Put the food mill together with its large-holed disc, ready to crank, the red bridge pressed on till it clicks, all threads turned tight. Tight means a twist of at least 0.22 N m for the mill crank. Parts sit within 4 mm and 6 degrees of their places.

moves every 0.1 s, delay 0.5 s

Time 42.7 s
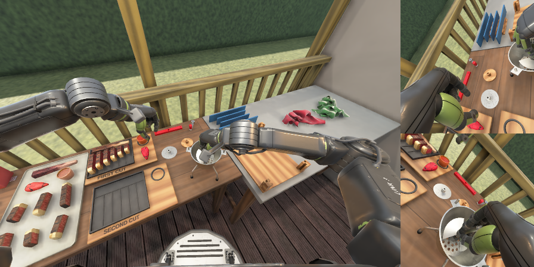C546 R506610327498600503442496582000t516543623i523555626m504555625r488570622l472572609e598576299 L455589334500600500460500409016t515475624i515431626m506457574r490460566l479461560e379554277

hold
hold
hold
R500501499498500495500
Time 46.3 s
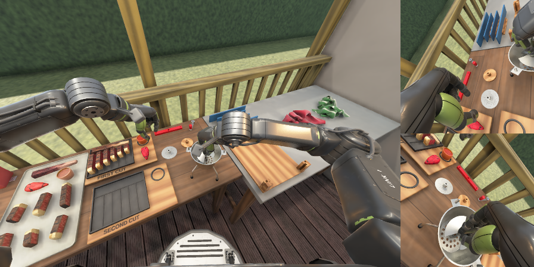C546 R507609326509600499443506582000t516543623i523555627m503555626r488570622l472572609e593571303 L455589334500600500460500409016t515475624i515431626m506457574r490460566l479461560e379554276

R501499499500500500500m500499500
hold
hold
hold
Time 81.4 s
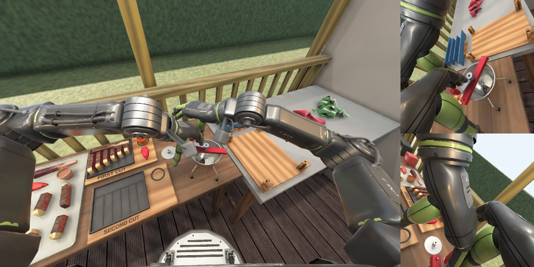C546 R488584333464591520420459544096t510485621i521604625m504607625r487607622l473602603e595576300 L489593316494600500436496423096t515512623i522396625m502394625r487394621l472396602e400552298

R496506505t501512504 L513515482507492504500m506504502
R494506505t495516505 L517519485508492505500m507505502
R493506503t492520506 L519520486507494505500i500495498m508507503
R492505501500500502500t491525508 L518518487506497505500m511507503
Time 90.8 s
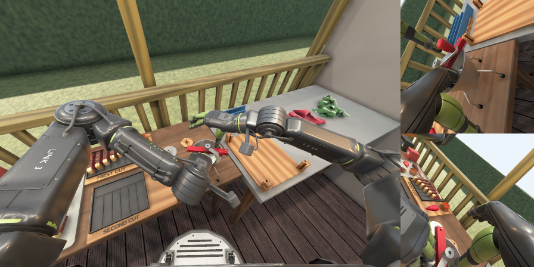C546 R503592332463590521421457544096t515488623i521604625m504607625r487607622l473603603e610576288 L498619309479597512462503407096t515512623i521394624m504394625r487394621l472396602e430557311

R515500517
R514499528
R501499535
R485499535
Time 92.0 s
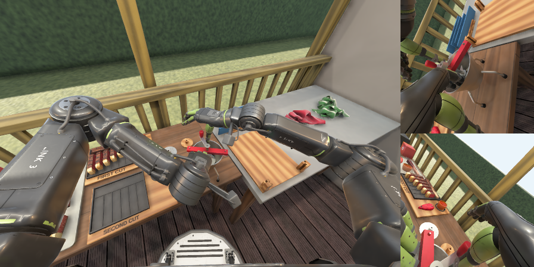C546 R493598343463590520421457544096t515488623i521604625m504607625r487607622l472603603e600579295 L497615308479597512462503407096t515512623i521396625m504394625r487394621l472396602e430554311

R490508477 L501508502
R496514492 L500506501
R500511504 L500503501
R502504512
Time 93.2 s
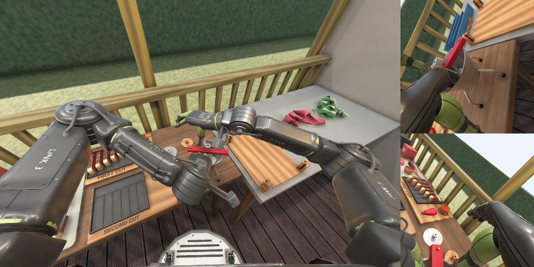C546 R490598341463591520421458544096t517488623i521604625m504607625r487607622l472603603e597580297 L498619309479597512462503407096t515512623i521396625m504394625r487394621l472396602e430557311

R498490491
R498483498
R499486500 Li500498499
hold
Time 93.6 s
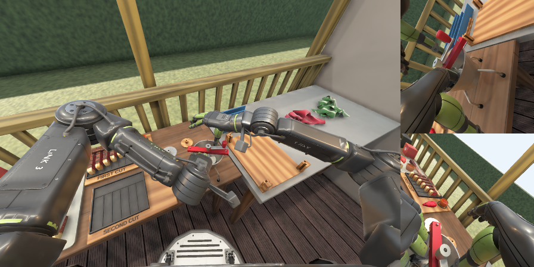C546 R503598337462590521421457544096t514488623i521604625m504607625r487607622l472603603e609577288 L498619309479597512462503407096t515512623i521396625m504394625r487394621l472396602e430557311

Li500501500
R499499499
R497499496 L499498499i500498499
R490500486 L499494497i500496499
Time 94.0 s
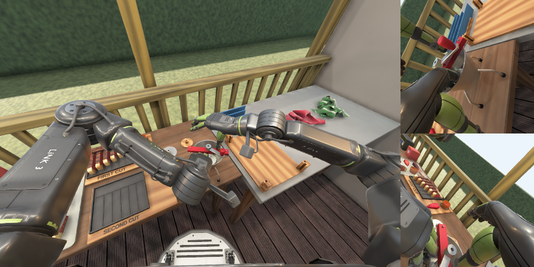C546 R504594332463590521421457544096t515487623i521604625m504607625r487607622l472603603e611576287 L498619309479597512462503407096t515512623i521394624m504394625r487394621l472396602e430557311

R483503477 L500490495501499500500i500495498
R486509481 L499489495
R495514492 L499490496i500498499
R504510502 L499493498
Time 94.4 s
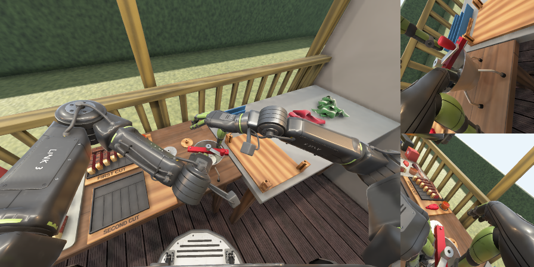C546 R504593333463591520421458544096t515487623i521604625m504607625r487607622l472603603e611575287 L498619309479597512462503407096t515512623i521398625m504394625r487394621l472396602e430557311

R510504508 Li500497499
R513500519
R511499529
R497498535
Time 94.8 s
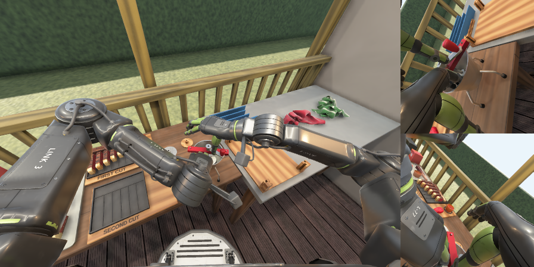C546 R500594326463590521421457544096t515487623i521604625m504607625r487607622l473603603e608578288 L498617308479597513463504407096t515512623i521397625m504394625r487394621l472396602e431556311

R481498534
R469499521
R465499506
R472499495
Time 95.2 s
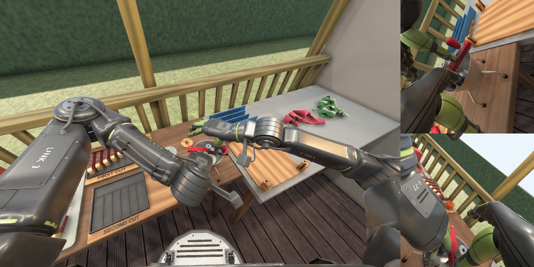C546 R503598330463591520421458544096t515488623i521604625m504607625r487607622l472603603e611578286 L498615308479597513463504407096t515512623i521397625m504394625r487394621l472396602e431555311

R483497492
R492489493 L500501499
R496483494 L500503500
R494487482 L500506502
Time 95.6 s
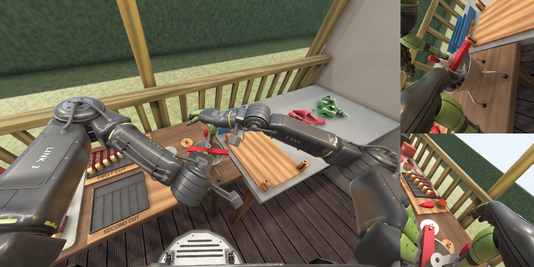C546 R497598343463591520421458544096t515487623i521604625m504607625r487607622l472603603e602578294 L498615308479597512463504407096t515512623i521397625m504394625r487394621l472396602e431555311

R491497470 L501509503
R493508476 L501508502
R497513492 L501505501e499500501
R499511505 L500502501
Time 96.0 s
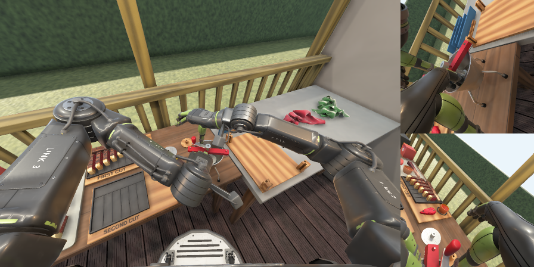C546 R489597341463591520421458544096t515487623i521604625m504607625r487607622l472603603e596579298 L498615308479597513463504407096t515512623i521397625m504394625r487394621l472396602e431555311

R501504513
R509500521 L500499499
R518499526
R532499518
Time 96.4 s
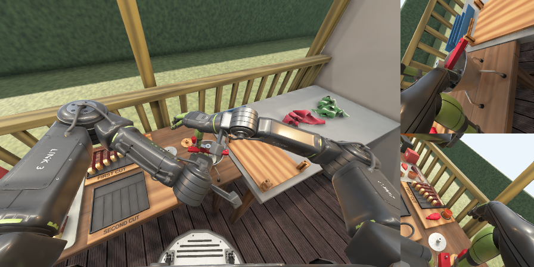C546 R486595333463590521421457544096t515487623i521604625m504607625r487607622l472603603e596580298 L498618309479597512463504407096t515512623i521397625m504394625r487394621l472396602e431557311

R541499503t498501500 Li501498499
R536498485t498500500 Li501497499
R524499473
R510500473 Li501496499
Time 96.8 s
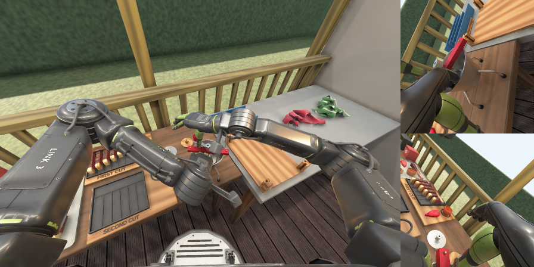C546 R488597338463591520421458544096t516487623i521604625m504607625r487607622l472603603e596580298 L498619309479597513463504407096t515512623i520397625m504394625r487394621l472396602e431556311

R501498481 Li501497499
R498490491
R499483498
R499486500
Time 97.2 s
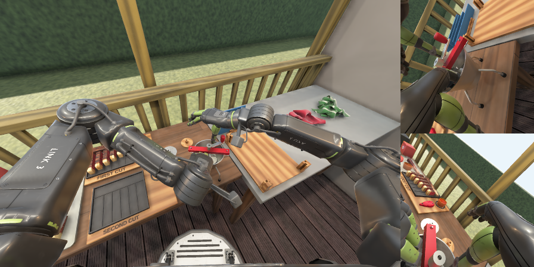C546 R501597342463590521421457544096t515488623i521604625m504607625r487607622l472603603e607576290 L498619309479597513463504407096t515512623i520397625m504394625r487394621l472396602e431556311

Li500501500
hold
R499499499
R497499497
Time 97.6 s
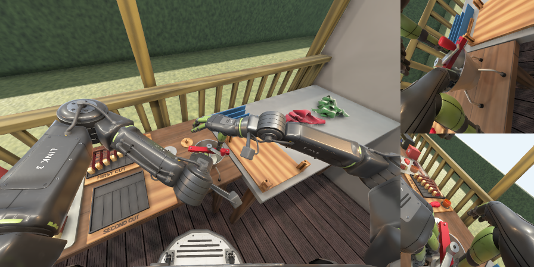C546 R505596333463590521421457544096t514488623i521604625m504607625r487607622l472603603e612576286 L498619309479597512463504407096t515512623i521393624m504394625r487394621l472396602e431556311

R489500486 L500495497
R482503476 L500490495
R486509481e494507503 L499488495
R495513493 L499490496499499500500
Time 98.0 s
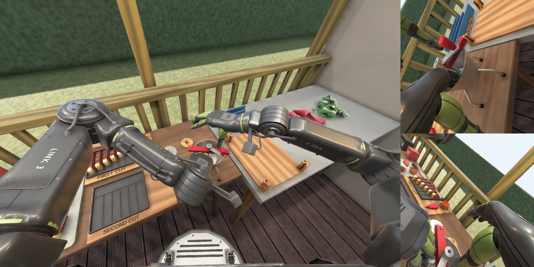C546 R505593333463591520421458544096t514488623i521604625m504607625r487607622l472603603e611574287 L498619309479597513463504407096t515512623i521394624m504394625r487394621l472396602e431556311

R504510502 L499494498
R510504508 L499498499500500500500
R513500519
R511499529
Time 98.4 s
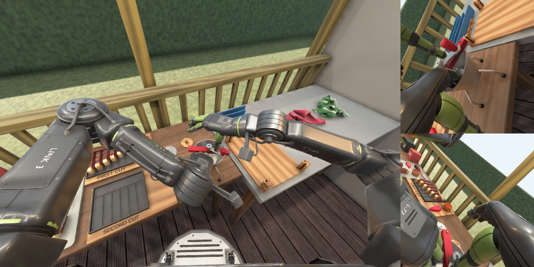C546 R501593328463591520421458544096t514488623i521604625m504607625r487607622l472603603e610576288 L499617308479597513463504407096t515512623i521394624m504394625r487394621l472396602e432556311

R498499535
R481499534
R468498521
R465498506
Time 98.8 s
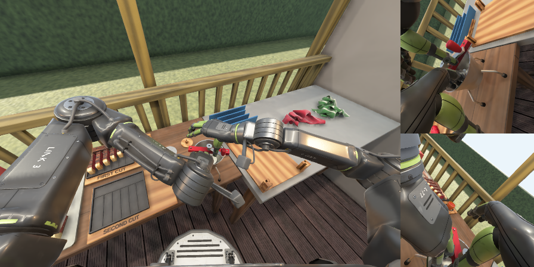C546 R502598328463591520421457544096t515488623i521604625m504607625r487607622l472603603e611577286 L499615308479597512464503407096t515512623i521394624m504394625r487394621l472396602e432555311

R472498495
R483497491
R492490493 L500500499
R496484494 L501502500
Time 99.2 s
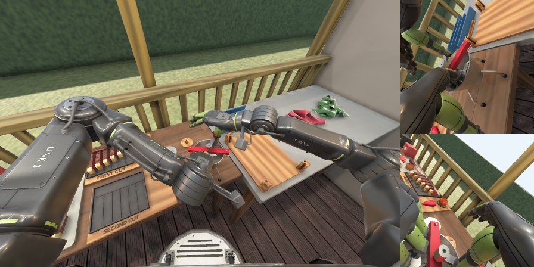C546 R501598342463591520421458544096t515488623i521604625m504607625r487607622l472603603e606576291 L498615308479597512464504407096t515512623i521394624m504394625r487394621l472396602e431555311

R494487482 L501506502
R492497470 L501509503
R493508476 L500508502
R497513491 L500506501
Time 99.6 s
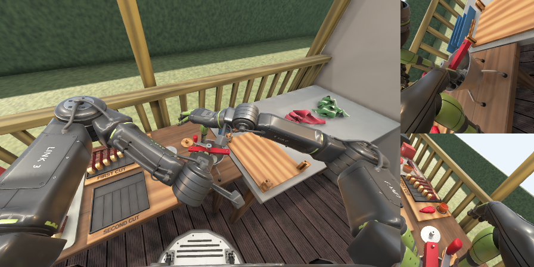C546 R490597342463591520421458544096t515488623i521604625m504607625r487607622l472603603e598578298 L499615308479597512464504407096t515512623i521394624m504394625r487394621l472396602e432555311

R499510505
R501504513 L500500500
R508500521
R518499526
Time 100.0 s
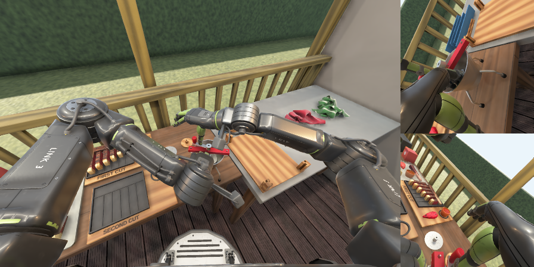C546 R488593335463591521421458544096t515488623i521604625m504607625r487607622l472603603e597578298 L499617308479597512464503407096t515512623i521394624m504394625r487394621l472396602e432556311

R532499518
R541499504
R536499485
R523499473t499498499
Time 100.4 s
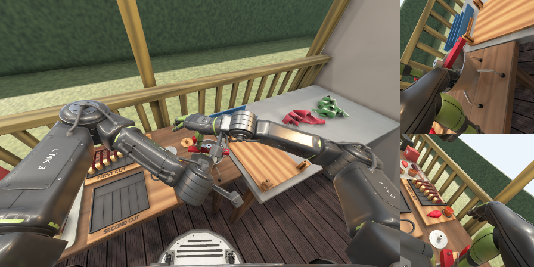C546 R487598335463591520421458544096t515488623i521604625m504607625r487607622l472603603e596580298 L499619309479597512464503407096t515512623i521394624m504394625r487394621l472396602e432557311

R510499473 Li500501500
R501498482
R498490491
R499483498 Li500499500
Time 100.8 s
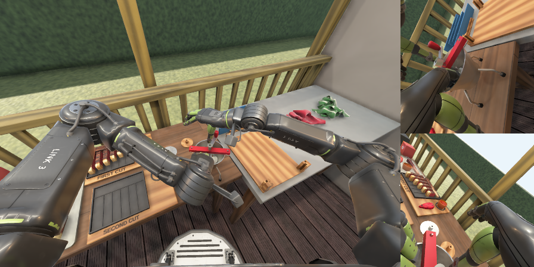C546 R499598342463591521421458544096t516490624i521604625m504607625r487607622l472603603e605576292 L499619309479597512464504407096t515512623i521395624m504394625r487394621l472395602e432557311

R499486500
hold
R499498499
hold
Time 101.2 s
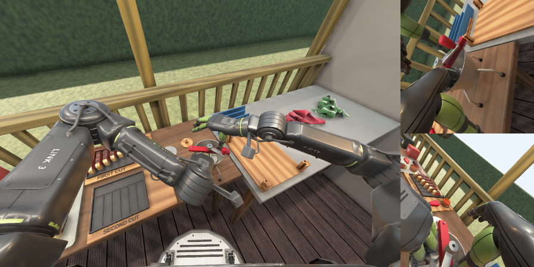C546 R505597333463590521421457544096t514488623i521604625m504607625r487607622l472603603e612575286 L499619309479597512464504407096t515512623i521396624m504394625r487394621l472396602e432557311

hold
hold
Ll500501500
hold
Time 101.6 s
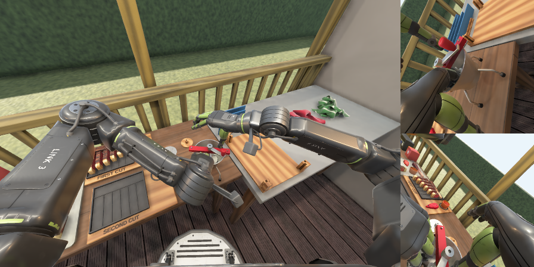C546 R506593333463591520421458544096t515488623i521604625m504607625r487607622l472603603e612573286 L499619309479597512464504407096t515512623i521395624m504394625r487394621l472396602e432557311

hold
Ll500500501
hold
Ll501501501
Ll501503502
Ll500501500
Ll499499500
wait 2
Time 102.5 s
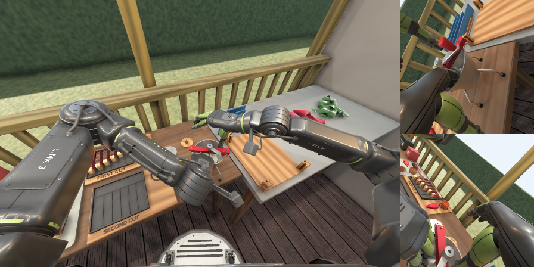C546 R506593333463591520421458544096t515488623i521604625m504607625r487607622l472603603e612573286 L499619309479597512464504407096t515512623i521395624m504394625r487394621l472396602e432557311

hold
hold
hold
hold
hold
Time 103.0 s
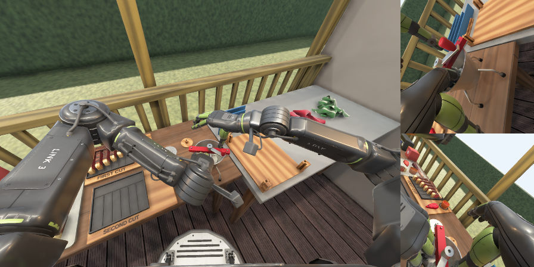C546 R506593333463591520421458544096t515488623i521604625m504607625r487607622l472603603e612573286 L499619309479597512464504407096t515512623i521395624m504394625r487394621l472397603e432557311

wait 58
R497499497
R489500486 L500495498
R481503477 L500490496
R485509482 L499488495
R494513493 L498490496
R504510502 L498494498
R510504508
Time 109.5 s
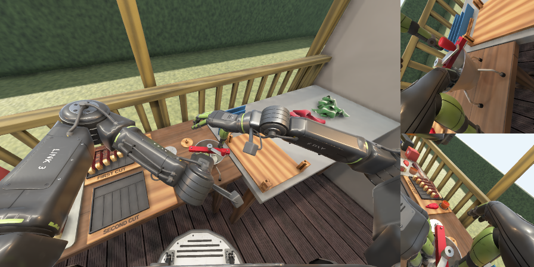C546 R505593332463591520421457544096t515488623i521604625m504607625r487607622l472603603e612573286 L499619309479597512464504407096t515512623i521395624m504394625r487394621l472396602e432557311

R514500518 L500499499
R512499529
R498499535
R481499534
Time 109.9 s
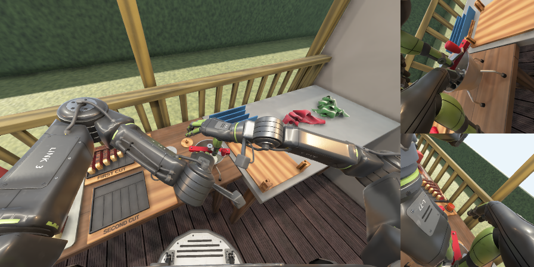C546 R500596326463591520421457544096t515488623i521604625m504607625r487607622l472603603e610577288 L499615308479597512464504407096t515512623i521395624m504394625r487394621l472396602e432555311

R468499522e472501526
R465498506
R473498495
R483497491
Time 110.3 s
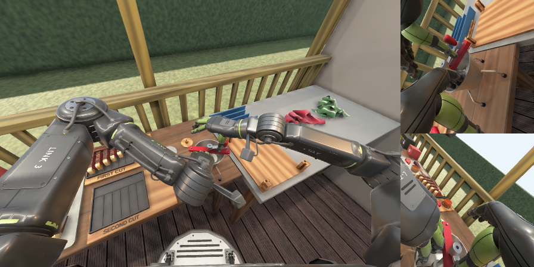C546 R505598334463591520421458544096t515488623i521604625m504607625r487607622l472603603e612575286 L499615308479597512464504407096t515512623i521395624m504394625r487394621l472396602e432555311

R492490493 L500500499
R496483494 L500502500
R494487482 L500506502
R491497470 L501509503
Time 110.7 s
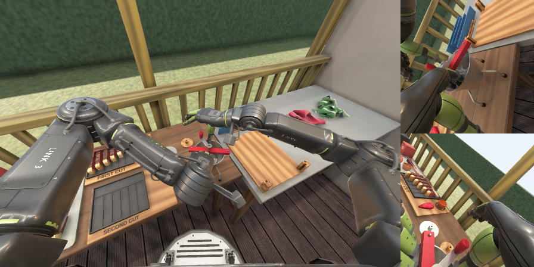C546 R494598343463591520421458544096t515487623i521604625m504607625r487607622l472603603e601576296 L499615308479597512464504407096t515512623i521395624m504394625r487394621l472396602e432555311

R493508476 L501508502
R497513492 L501505501
R499510505 L500503500e501500500
R501504513 Le501498500
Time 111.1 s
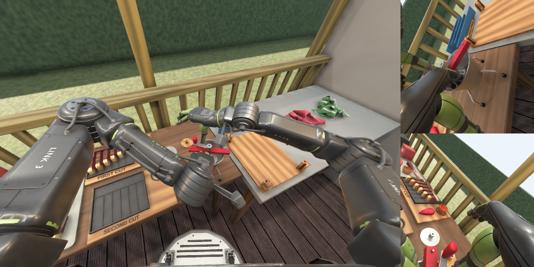C546 R490595341463591521421458544096t515487623i521604625m504607625r487607622l472603603e598575298 L499615308479597512464504407096t515512623i521395624m504394625r487394621l472396602e432556311

R508500521
R518499526
R532500518
R541499504 Ll500501501
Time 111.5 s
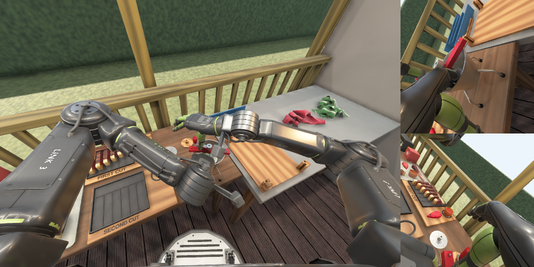C546 R487597333463591521421457544096t515487623i521604625m504607625r487607622l472603603e598578298 L500619309479597512464504407096t515512623i521395624m504394625r487394621l472396602e433558311

R535498485t498500500
R523499473 Li501500500l500501500
R510499474
R502498481t501499500
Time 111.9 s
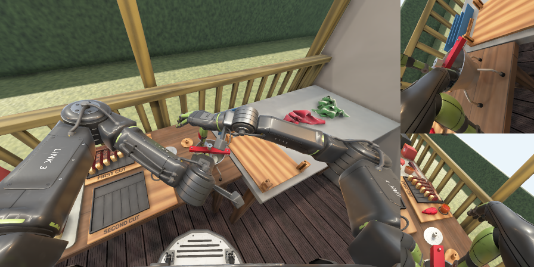C546 R490598340463591520421458544096t517487623i521604625m504607625r487607622l473603603e599576297 L500619309479597512464504407096t515512623i520395624m504394625r487394621l472396602e433557311

R498490491 Ll499498499
R498483498 L499499500500499499500
R499486500 Li500501500
Li500500501
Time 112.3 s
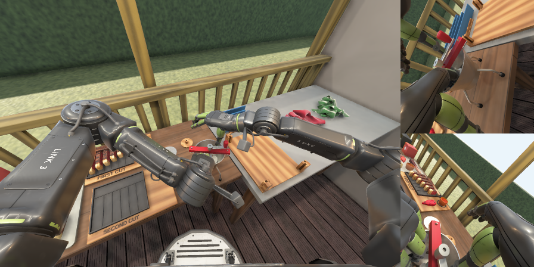C546 R504598339463590521421457544096t515488623i521604625m504607625r487607622l472603603e611573287 L500619309479597512464504407096t515512623i521395624m504394625r487394621l472397603e432557311

Li500499500
hold
R497499497
R490500486 L499495497
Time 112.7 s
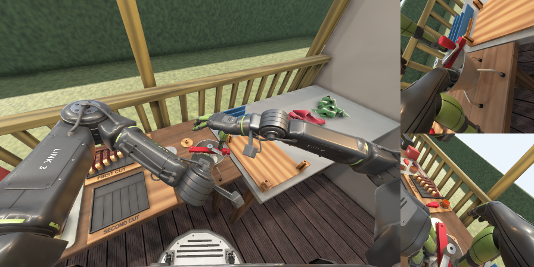C546 R506594333463590521421457544096t515487623i521604625m504607625r487607622l472603603e613572286 L500619309479597512464504407096t515512623i521395624m504394625r487394621l472397603e432557311

R483502477 L499490495
R486509482 L499488495500499500500
R495515493 L499490496
R504512502 L499494498
R510505508
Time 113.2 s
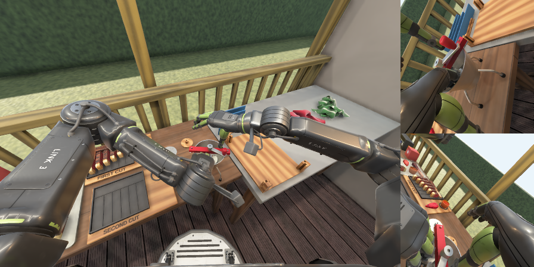C546 R506593333463591520421458544096t515488623i521604625m504607625r487607622l472603603e613572286 L500619309480597512464504407096t515512623i521394624m504394625r487394621l472396602e432557311

R511500519
R509499530
R495499536
R478498533
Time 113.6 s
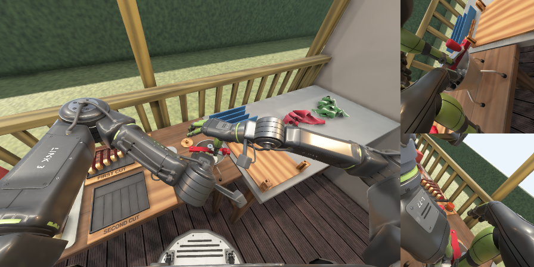C546 R501597327463590521421457544096t515488623i521604625m504607625r487607622l472603603e611576287 L500615308480597512465504406096t515512623i521394624m504394625r487394621l472396602e433556311

R467499518
R465499503
R473498493
R483496491
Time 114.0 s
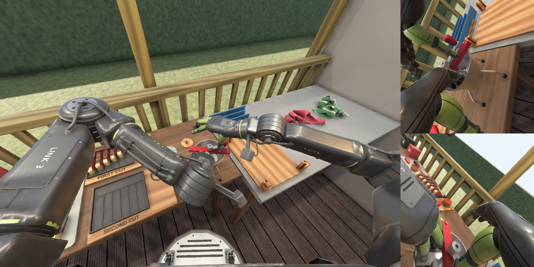C546 R506599335463591520421458544096t515488623i521604625m504607625r487607622l472603603e612574286 L500615308479597511465504406096t515512623i521394624m504394625r487394621l472396602e433555312

R492488493 L500500499
R497481493 L501502500
R496486481 L501506502
R493497470 L501509502
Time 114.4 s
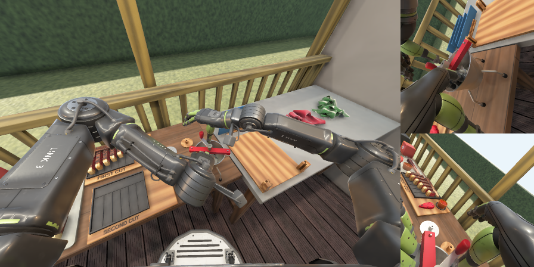C546 R494599343463591520421458544096t515487623i521604625m504607625r487607622l472603603e601576296 L500615308479597511465504406096t515512623i521394624m504394625r487394621l472396602e433555311

R495509477 L500509502
R497516491 L500506502
R499513502 L501505502
R499505507 L502506502
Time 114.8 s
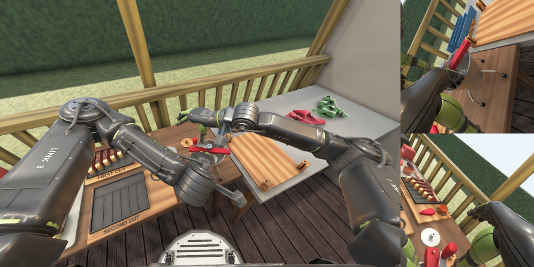C546 R490596341463591521421458544096t515487623i521604625m504607625r487607622l472603603e598575298 L500615308479597511465504406096t515512623i521394624m504394625r487394621l472396602e433556311

R500499513 L502510502
R502498519 L502512502e504504500
R510499522 L501510501
R519499522 L500510500
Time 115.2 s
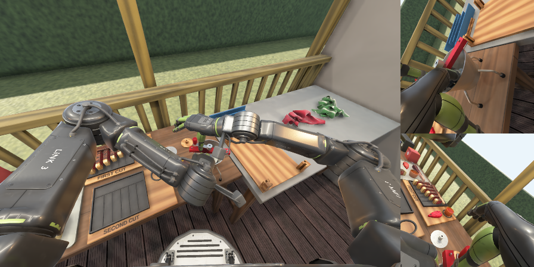C546 R488597332463590521421457544096t515487623i521604625m504607625r487607622l472603603e598578297 L500619309479597511465504406096t515512623i521394624m504394625r487394621l472396602e433558311

R527499516t494502501e519487490
R531500509t489501500 L500509498i503499500m501498501l500502501
R531500500t486496499
R527500494t484490497 Ll497506504
